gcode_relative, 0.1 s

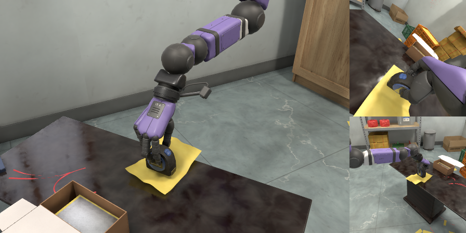R 487 222 480, 0 -1 -100, 86 51 -1, 26, tips 15 24 122, 24 65 122, 7 65 122, -8 28 65, -17 31 57. Base. Camera 741 782 974, -40 -75 -53, -88 48 -1

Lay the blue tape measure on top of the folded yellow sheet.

G91 G1 X11.9 Y5.8 Z2.7 A0.0 B0.0 C0.0 S10.9
